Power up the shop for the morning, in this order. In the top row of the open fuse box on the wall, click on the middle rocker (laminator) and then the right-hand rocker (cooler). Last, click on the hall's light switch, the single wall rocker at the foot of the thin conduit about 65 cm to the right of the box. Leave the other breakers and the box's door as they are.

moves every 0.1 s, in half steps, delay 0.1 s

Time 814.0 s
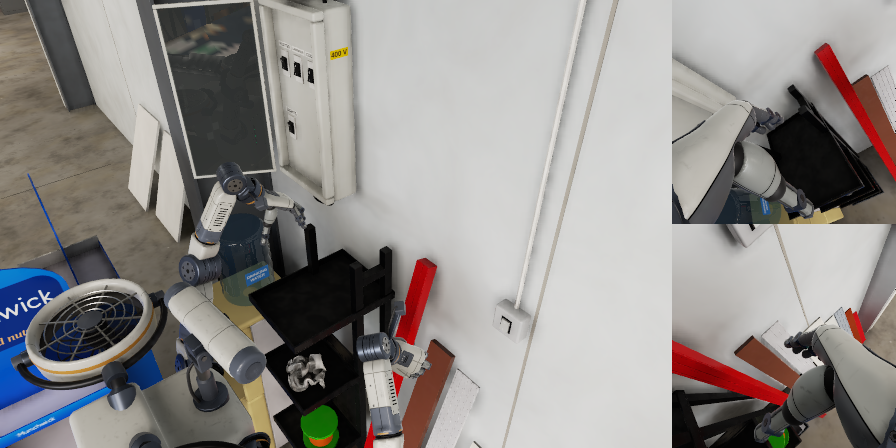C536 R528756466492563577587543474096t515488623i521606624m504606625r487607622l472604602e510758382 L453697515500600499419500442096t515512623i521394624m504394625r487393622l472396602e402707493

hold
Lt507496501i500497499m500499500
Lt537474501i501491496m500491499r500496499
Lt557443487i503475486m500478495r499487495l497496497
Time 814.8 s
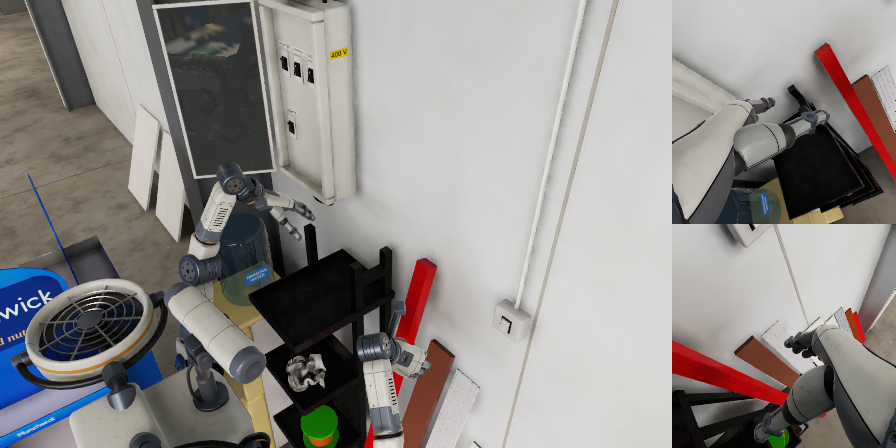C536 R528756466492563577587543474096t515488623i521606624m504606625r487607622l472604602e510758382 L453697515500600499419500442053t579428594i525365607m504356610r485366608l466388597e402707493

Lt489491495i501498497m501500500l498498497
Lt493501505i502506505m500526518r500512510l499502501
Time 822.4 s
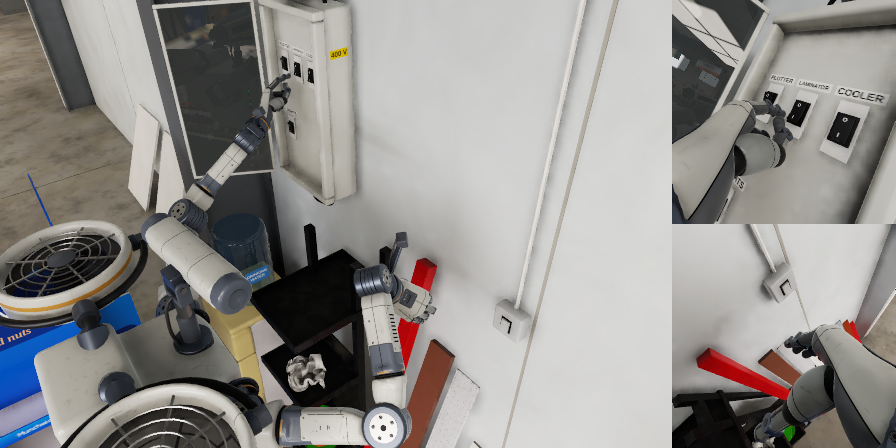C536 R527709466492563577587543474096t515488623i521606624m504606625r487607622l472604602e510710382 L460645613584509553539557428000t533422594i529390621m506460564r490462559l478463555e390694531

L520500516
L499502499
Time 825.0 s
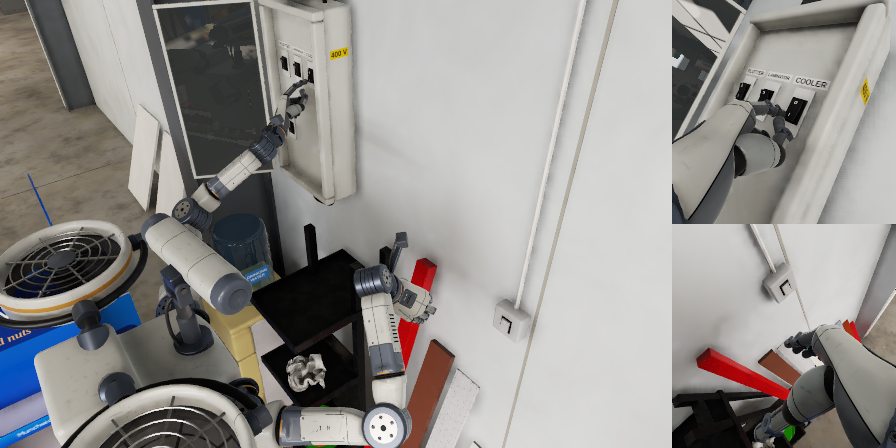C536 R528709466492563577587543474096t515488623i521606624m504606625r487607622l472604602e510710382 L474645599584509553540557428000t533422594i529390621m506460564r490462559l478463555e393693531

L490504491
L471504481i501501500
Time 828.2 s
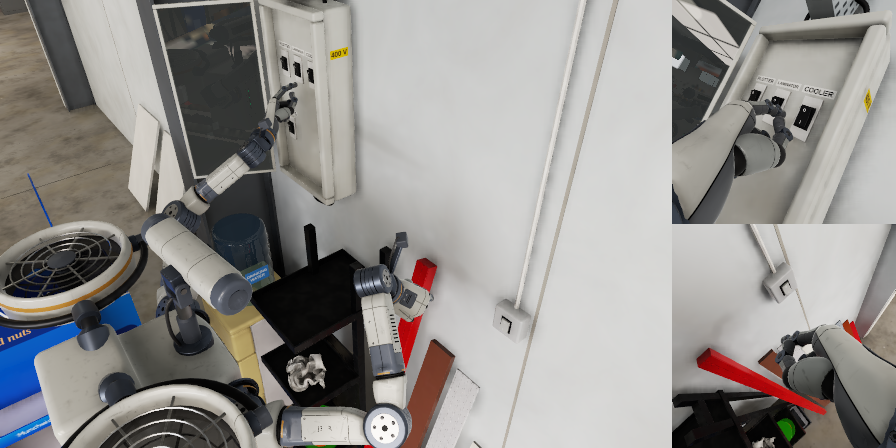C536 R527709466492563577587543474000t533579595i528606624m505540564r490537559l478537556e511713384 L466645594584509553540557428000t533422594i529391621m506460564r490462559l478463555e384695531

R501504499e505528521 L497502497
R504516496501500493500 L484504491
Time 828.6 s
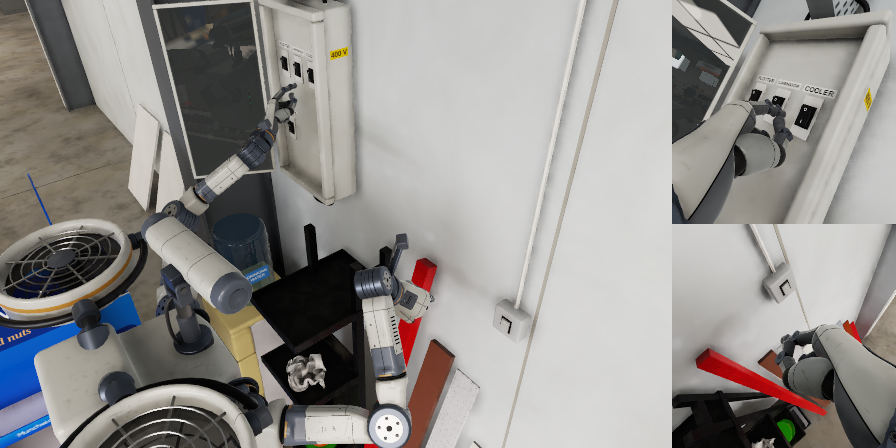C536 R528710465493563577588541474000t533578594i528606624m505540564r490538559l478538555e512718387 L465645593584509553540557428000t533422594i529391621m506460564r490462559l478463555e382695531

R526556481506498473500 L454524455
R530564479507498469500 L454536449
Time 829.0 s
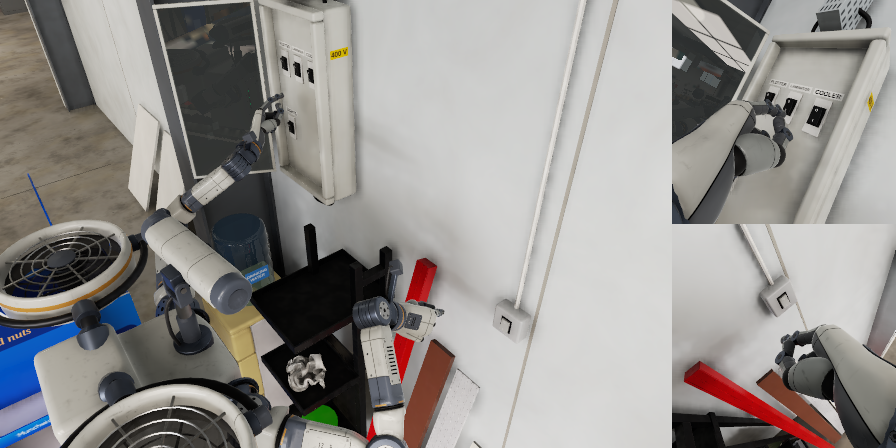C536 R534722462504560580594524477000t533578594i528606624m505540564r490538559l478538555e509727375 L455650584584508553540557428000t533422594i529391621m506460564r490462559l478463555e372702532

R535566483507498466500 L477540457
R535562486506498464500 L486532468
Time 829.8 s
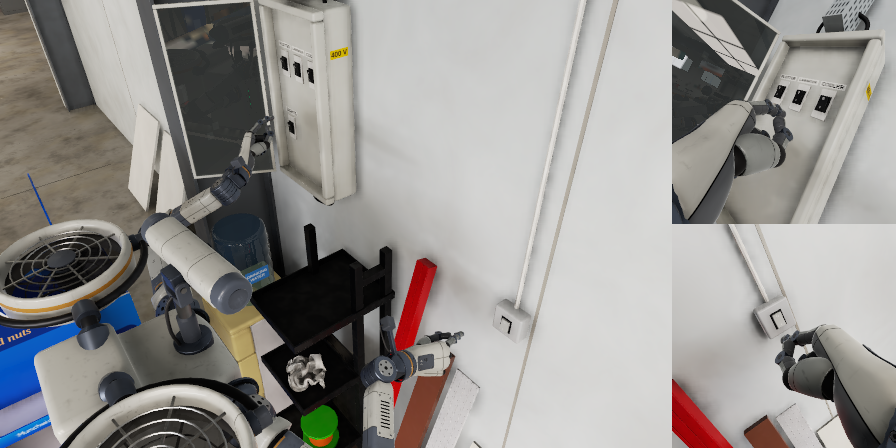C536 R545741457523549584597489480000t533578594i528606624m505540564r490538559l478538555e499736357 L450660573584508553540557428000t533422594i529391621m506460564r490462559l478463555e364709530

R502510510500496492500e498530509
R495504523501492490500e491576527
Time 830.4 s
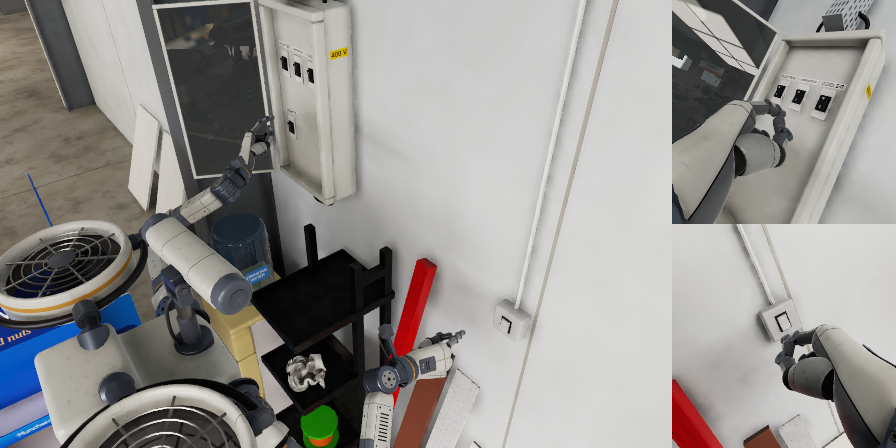C536 R547743459526545586596480482000t533578594i528606624m505540564r490538559l478538555e493758364 L450660573584509553540557428000t533422594i529391621m506460564r490462559l478463555e364710530

R514522488500504497500e420606614
R512526490498504496500e435564582
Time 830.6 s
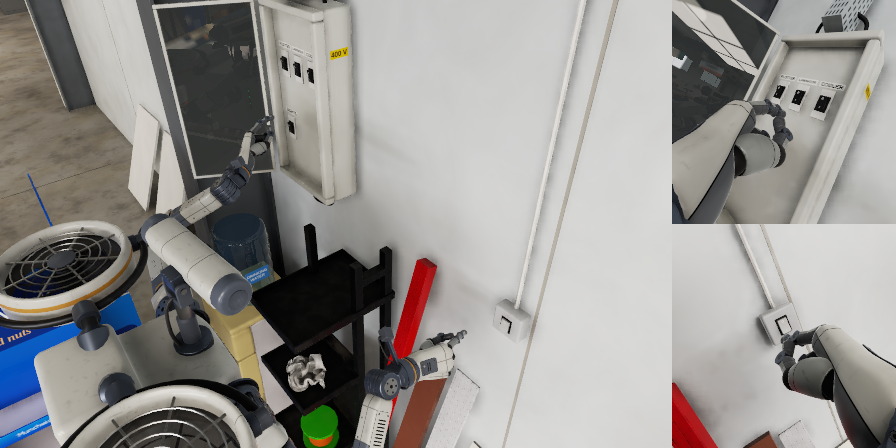C536 R548743459527543586596477481000t533578594i528606624m505540564r490538559l478538555e486772375 L450660573584508553540557428000t533422594i529391621m506460564r490462559l478463555e364709530

R508516497501500493500e458534554
R507510498502500491500e469522539
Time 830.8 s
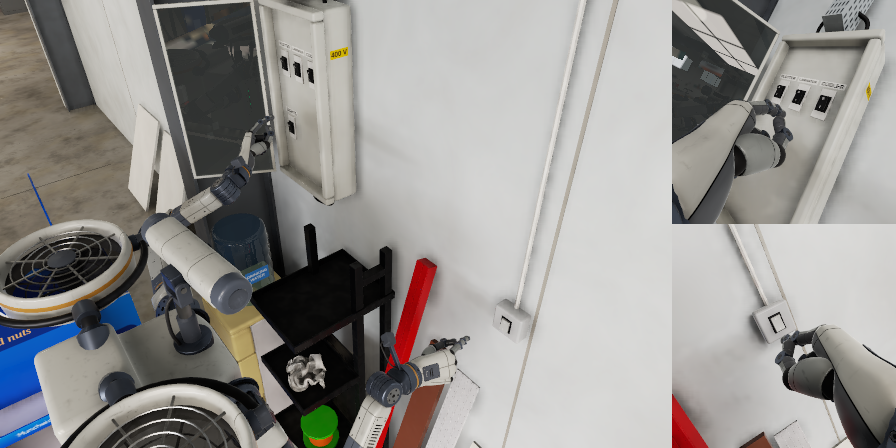C536 R550746457529543586595476480000t533578594i528606624m505540564r490538559l478538555e478779385 L450660573584509553540557428000t533422594i529391621m506460564r490462559l478463555e364709530

R508510500501500493500e477516525
R507508501501500493500e485508513
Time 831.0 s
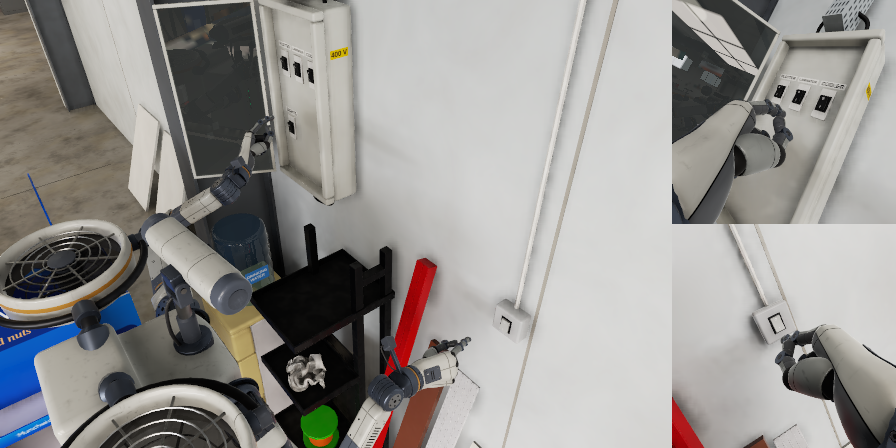C536 R551747457530541586594474480000t533578594i528606624m505540564r490538559l478538555e475782389 L450660573584509553540557428000t533422594i529391621m506460564r490462559l478463555e364710530

R507508501501500493500e487506505
R516518501502500486500e484506496
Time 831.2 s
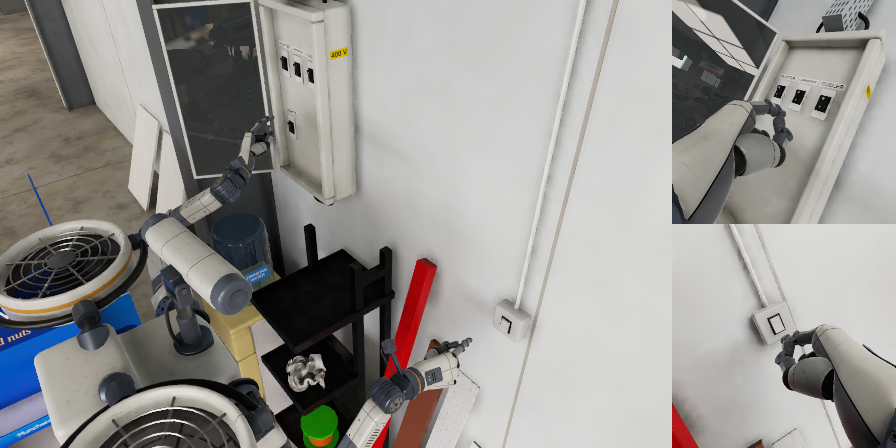C536 R552748457531540586594471480000t533578594i528606624m505540564r490538559l478538555e473783391 L450660573584509553540557428000t533422594i529391621m506460564r490462559l478463555e364710530

R530530503505498474500e480508489
R537536507507498466500e483508489 L500500500
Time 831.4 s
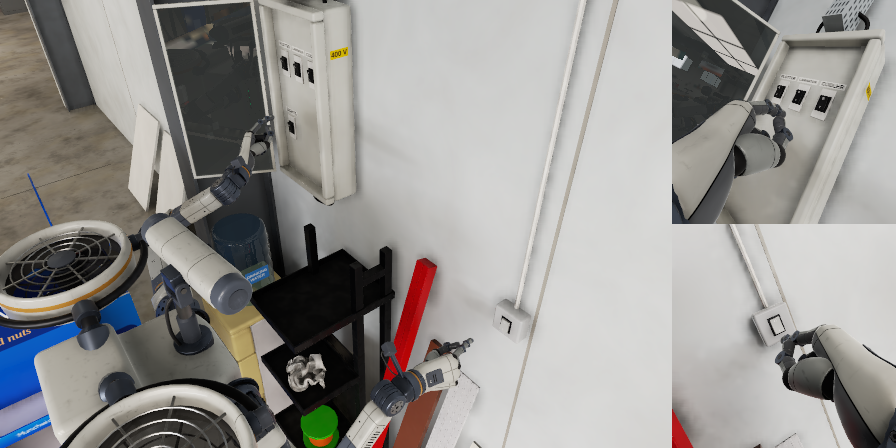C536 R553750457532538586592467480000t533578594i528606624m505540564r490538559l478538555e472783390 L450660573584508553540557428000t533422594i529391621m506460564r490462559l478463555e364709530

R539536508508498464500e494502489
R534528507507498469500e511494485
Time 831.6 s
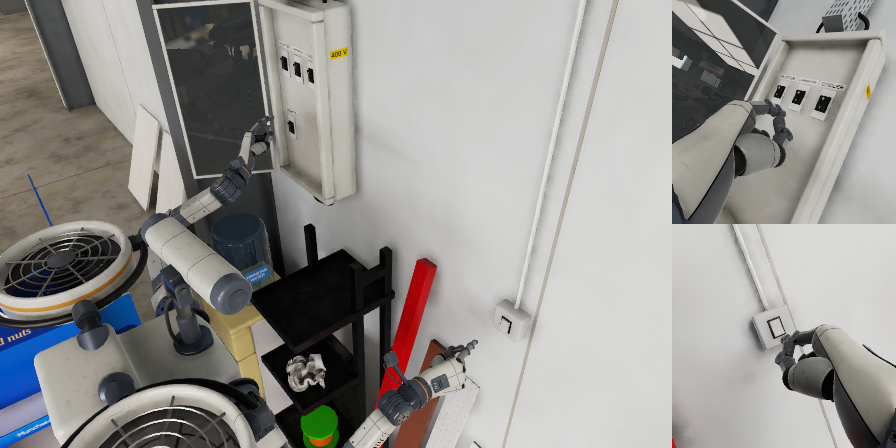C536 R557754458536532588588456480000t533578594i528606624m505540564r490538559l478538555e470784389 L450660573584509553540557428000t533422594i529391621m506460564r490462559l478463555e364710530

R533522506506500473500
R527514506505500477500
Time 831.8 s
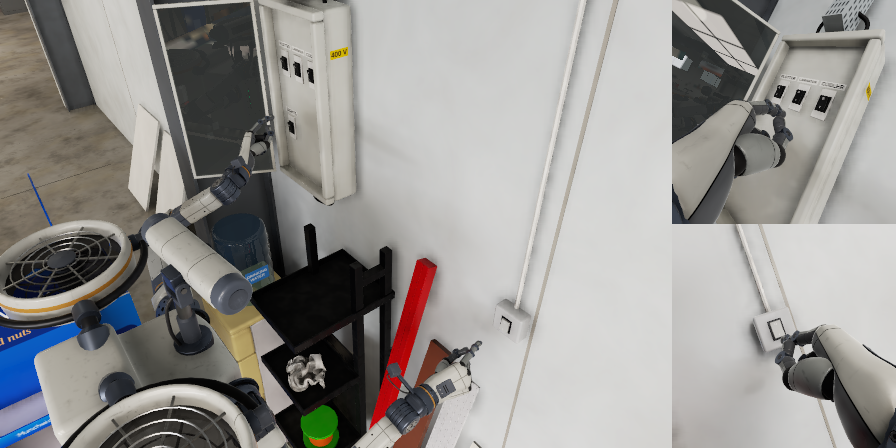C536 R561757459538525589582447480000t533578594i528606624m505540564r490538559l478538555e471783387 L450660573584509553540557428000t533422594i529391621m506460564r490462559l478463555e364710530

R520510505505500483500
R511506502502500489500
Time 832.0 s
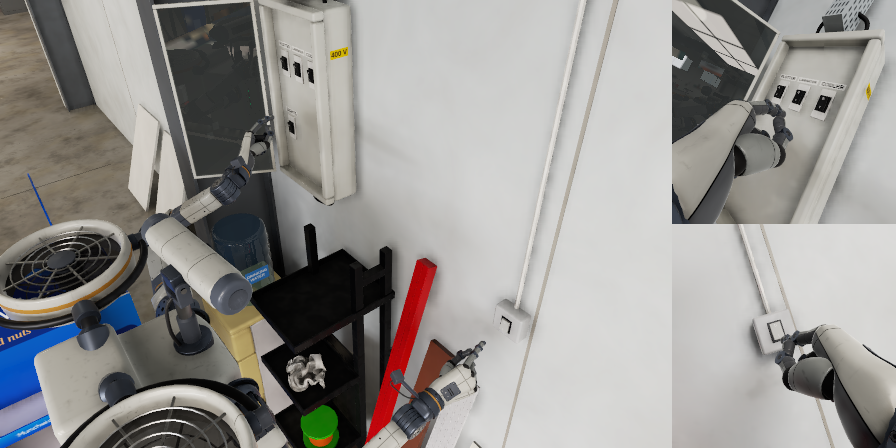C536 R565758459540520589577440479000t533578594i528606624m505540564r490538559l478538555e474782385 L450660573584508553540557428000t533422594i529391621m506460564r490462559l478463555e364710530

hold
R500498500500500500500
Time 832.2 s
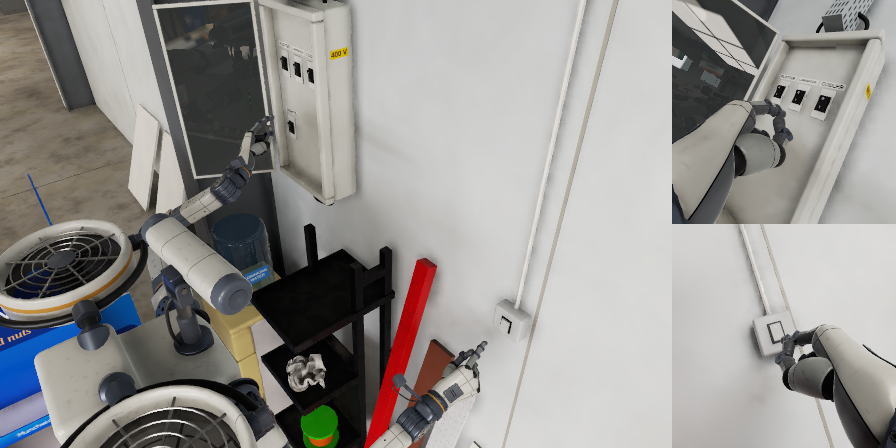C536 R566759460541517589574437478000t533578594i528606624m505540564r490538559l478538555e476780384 L450660573584508553540557428000t533422594i529391621m506460564r490462559l478463555e364710530

hold
hold
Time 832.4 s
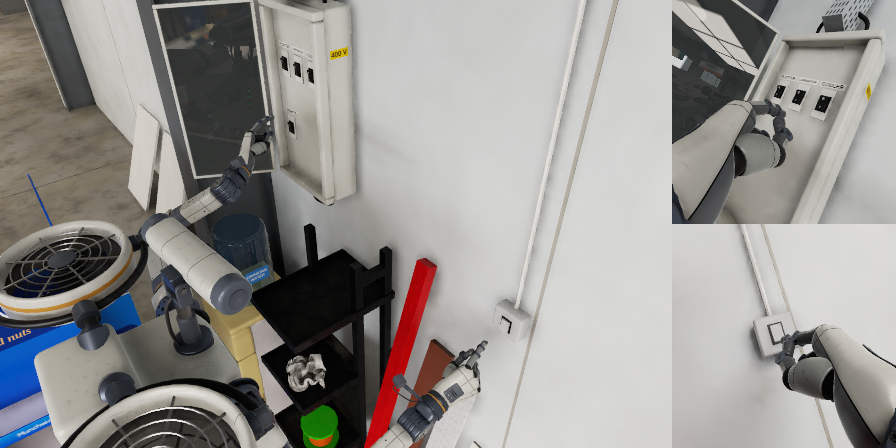C536 R566759460541517589574436478000t533578594i528606624m505540564r490538559l478538555e476780384 L450660573584508553540557428000t533422594i529391621m506460564r490462559l478463555e364710530

R507498510
R521492525
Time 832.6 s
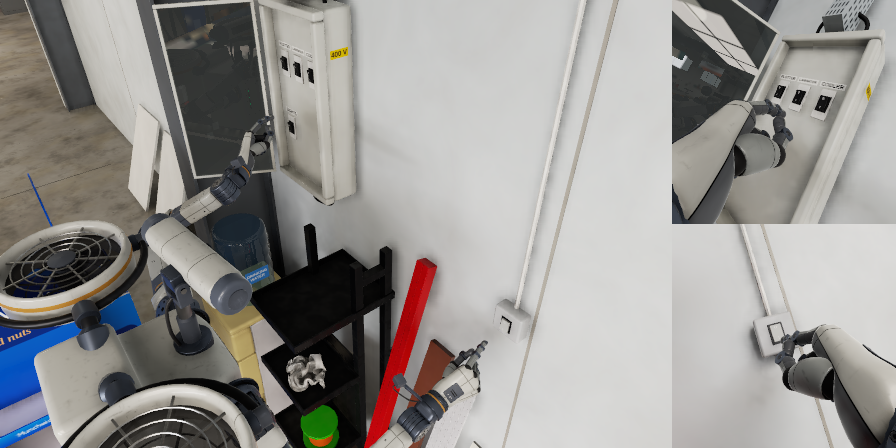C536 R566759460541517589574437478000t533578594i528606624m505540564r490538559l478538555e476780384 L450660573584508553540557428000t533422594i529391621m506460564r490462559l478463555e364710530

R531490534
R535494533
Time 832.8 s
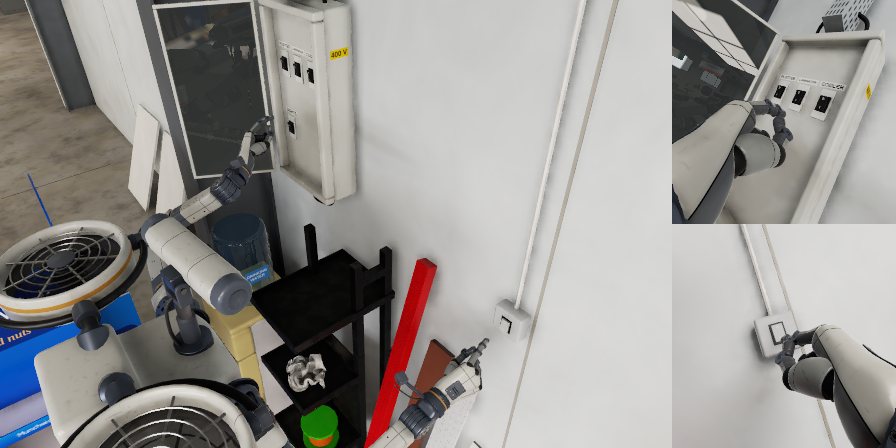C536 R568758462541517589574437478000t533578594i528606624m505540564r490538559l478538555e478780386 L449660573584508553540557428000t533422594i529391621m506460564r490462559l478463555e364710530

R532498527
R529498521
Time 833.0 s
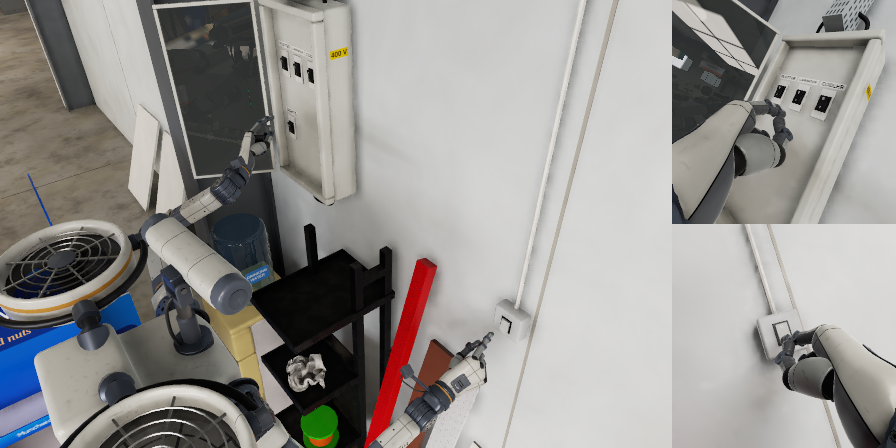C536 R572757466541517589574437478000t533578594i528606624m505540564r490538559l478538555e482778389 L450660573584509553540557428000t533422594i529391621m506460564r490462559l478463555e364710530

R526498516
R523500516
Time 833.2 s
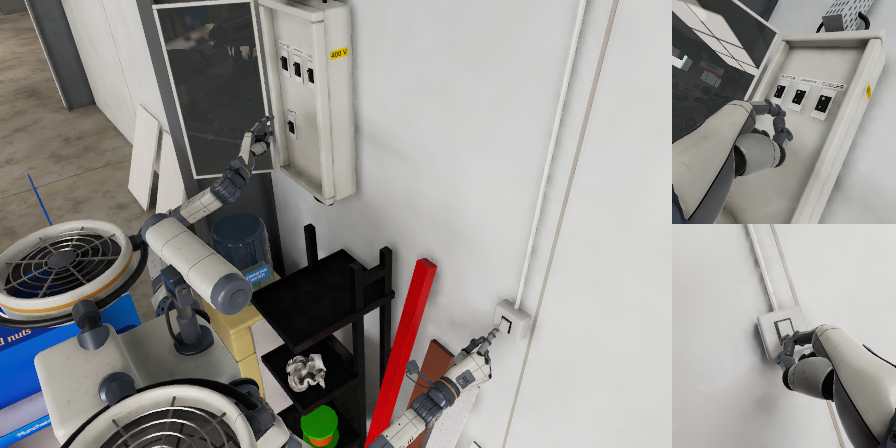C536 R575757468541517589574437478000t533578594i528606624m505540564r490538559l478538555e485775392 L450660573584508553540557428000t533422594i529391621m506460564r490462559l478463555e364710530

R507502507
R487502496i499506497
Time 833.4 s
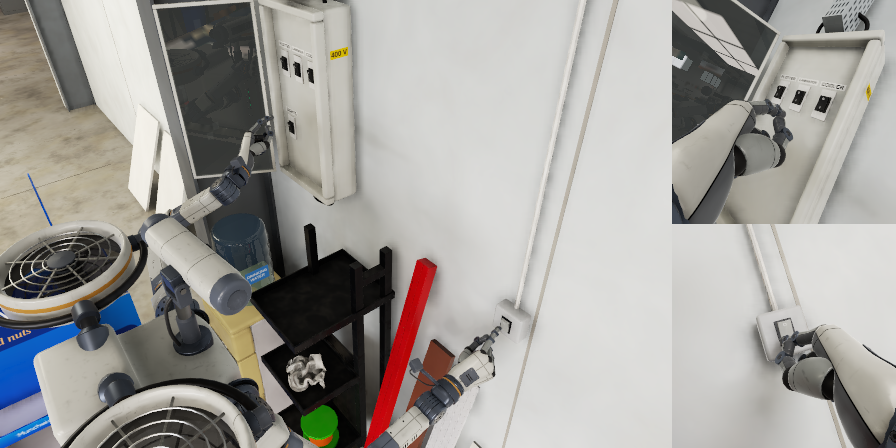C536 R577757469542516589574436477000t533578595i529604625m505540564r490538559l478538555e487774393 L449659573584508553540557428000t533422594i529391621m506460564r490462559l478463555e364710530

R465504479i500506496
R445502460i500505497
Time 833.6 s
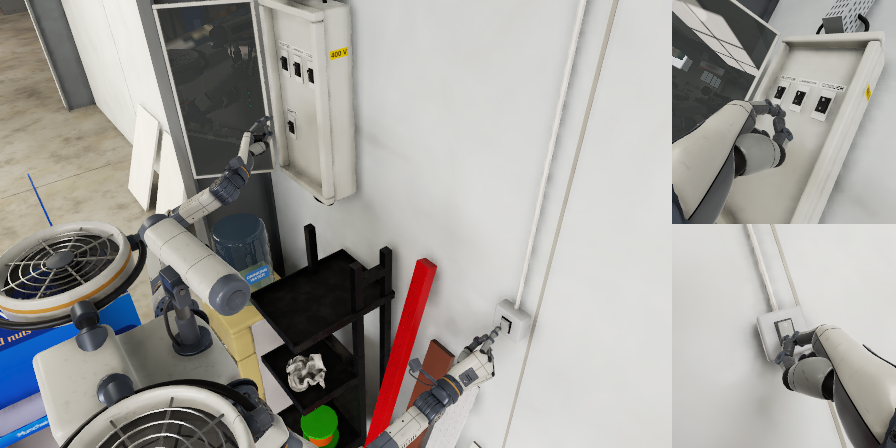C536 R575757468542517589574437477000t533578595i528606624m505540564r490538559l478538555e483777391 L450660574584509553540557428000t533422594i529391621m506460564r490462559l478463555e364710530

R433498446i501503498
R431498439i500501499
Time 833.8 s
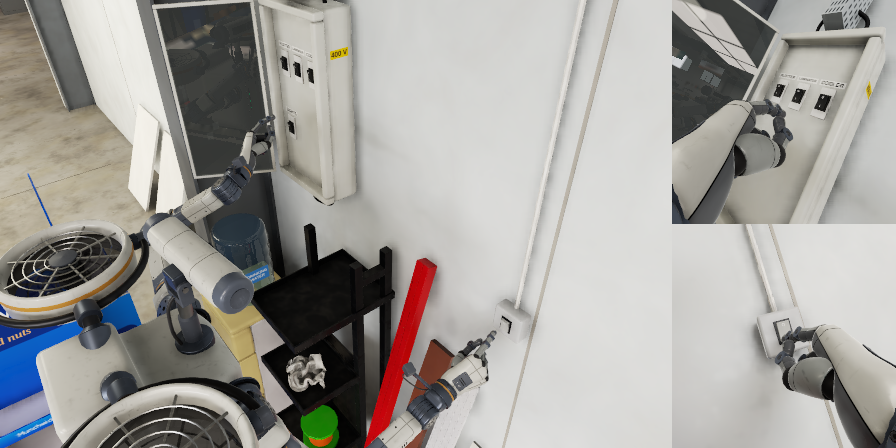C536 R571758465542517589574437478000t533578595i528609622m505540564r490538559l478538555e480779389 L450660574584509553540557428000t533422594i529391621m506460564r490462559l478463555e364710530

R440500444
R454502452
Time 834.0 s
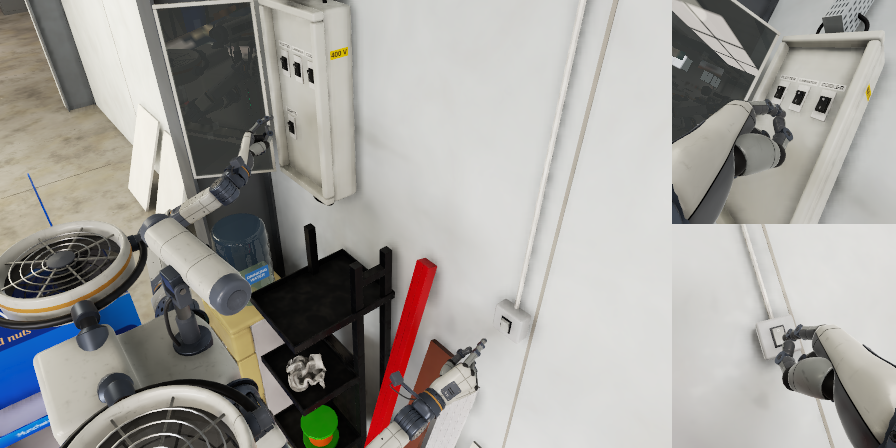C536 R563757458542517589574437478000t533578595i529611621m505540564r490538559l478538555e473782383 L449659573584508553540557428000t533422594i529391621m506460564r490462559l478463555e364710530

R467500462
R479498473
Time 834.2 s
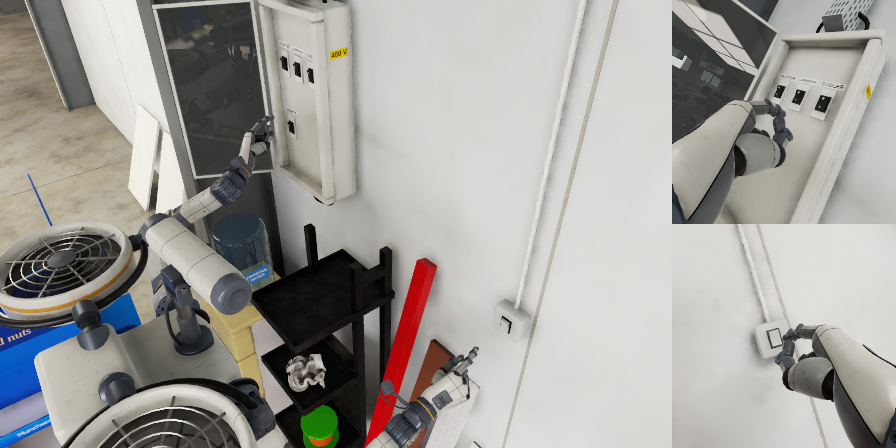C536 R558757453542518589574437478000t533578595i528610621m505540564r490538559l478538555e468783378 L450660573584509553540557428000t533422594i529391621m506460564r490462559l478463555e364710530

R488500486
hold
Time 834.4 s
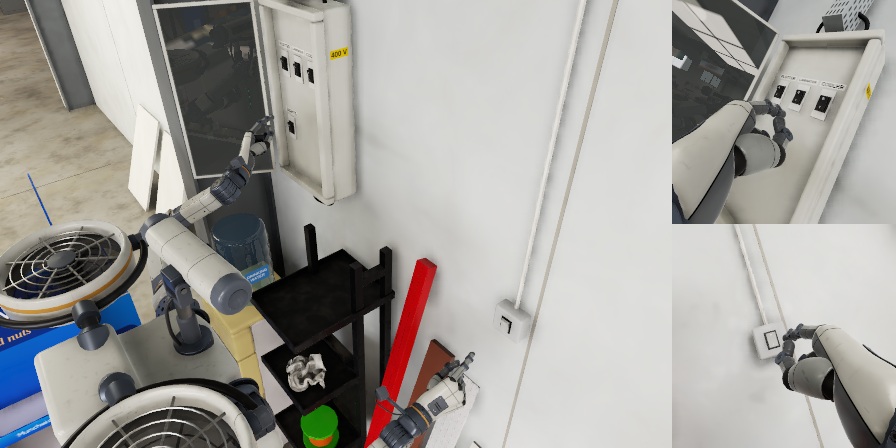C536 R555757450542518589574437478000t533578595i528610621m505540564r490538559l478538555e465783375 L449660573584508553540557428000t533422594i529391621m506460564r490462559l478463555e364710530

hold
hold
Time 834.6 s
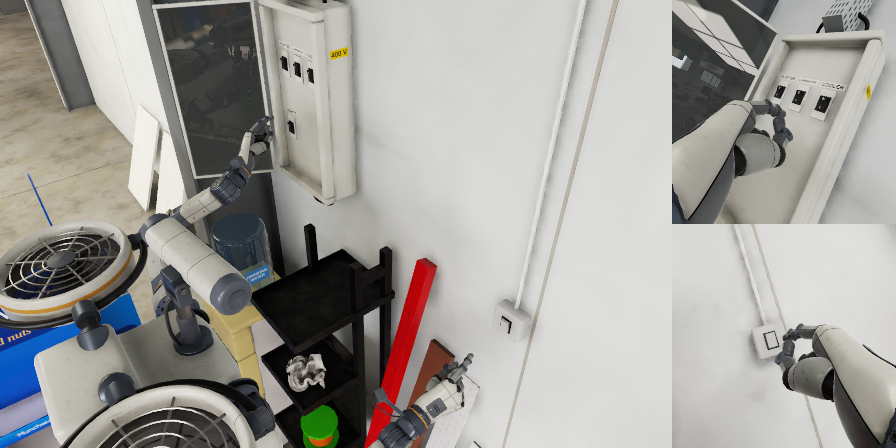C536 R554757449541517589574437478000t533578595i528610621m505540564r490538559l478538555e465783374 L449660573584508553540557428000t533422594i529391621m506460564r490462559l478463555e364710530

hold
hold
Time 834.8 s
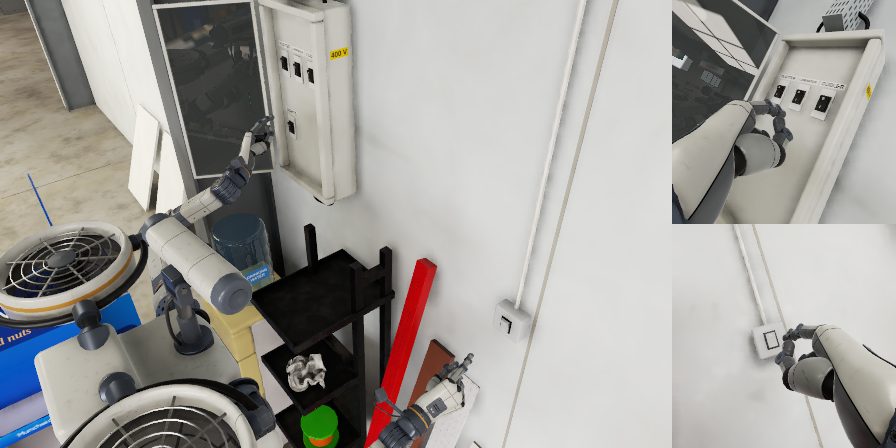C536 R554757449541517589574437478000t533578595i528610621m505540564r490538559l478538555e465783374 L450660573584509553540557428000t533422594i529391621m506460564r490462559l478463555e364710530

hold
R500500500
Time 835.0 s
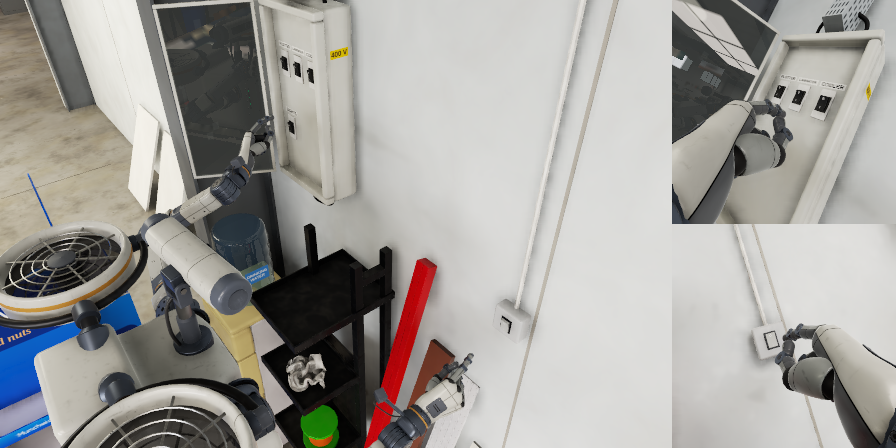C536 R554757449541517589574437478000t533578595i528610621m505540564r490538559l478538555e465783374 L449660573584508553540557428000t533422594i529391621m506460564r490462559l478463555e364710530

hold
hold
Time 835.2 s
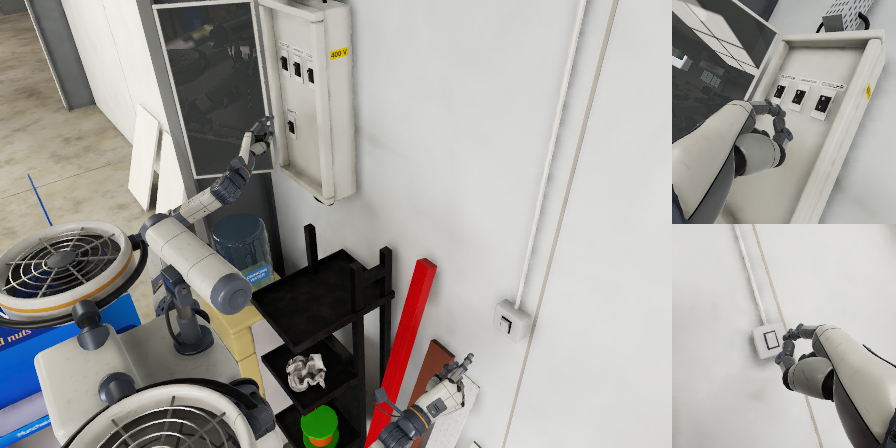C536 R554757449541517589574437478000t533578595i528610621m505540564r490538559l478538555e465783374 L450660573584508553540557428000t533422594i529391621m506460564r490462559l478463555e364710530

hold
hold
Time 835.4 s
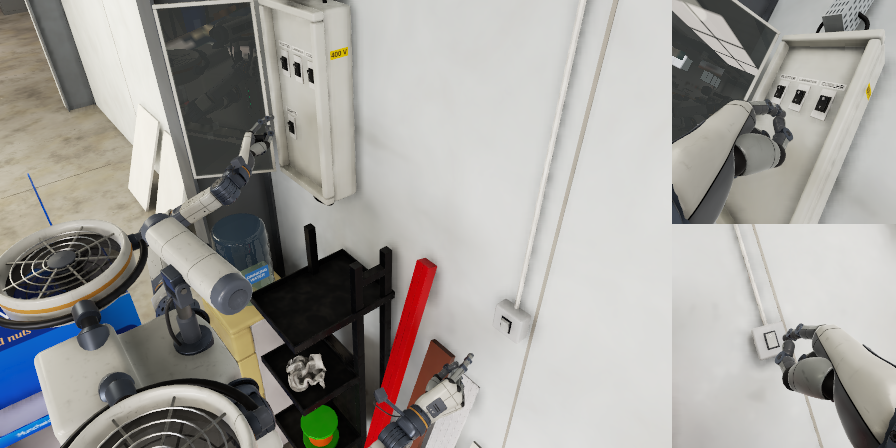C536 R554757449541517589574437478000t533578595i528610621m505540564r490538559l478538555e465783374 L450660573584508553540557428000t533422594i529391621m506460564r490462559l478463555e364710530

hold
hold
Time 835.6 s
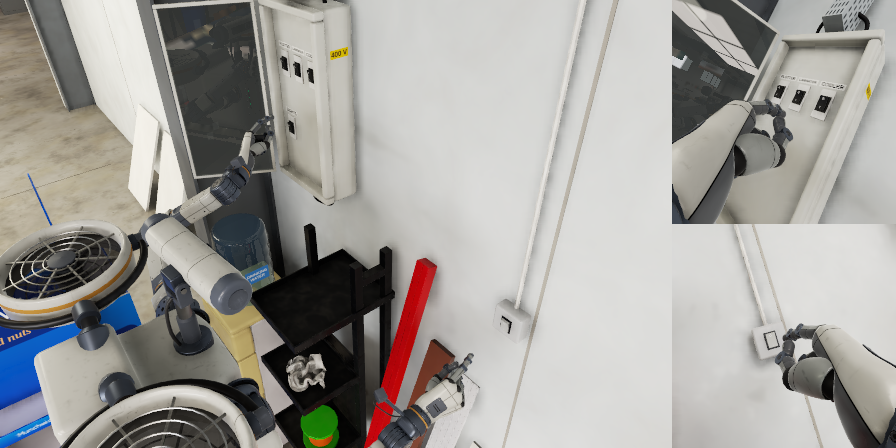C536 R554757449541517589574437478000t533578595i528610621m505540564r490538559l478538555e465783374 L450660573584508553540557428000t533422594i529391621m506460564r490462559l478463555e364710530

done
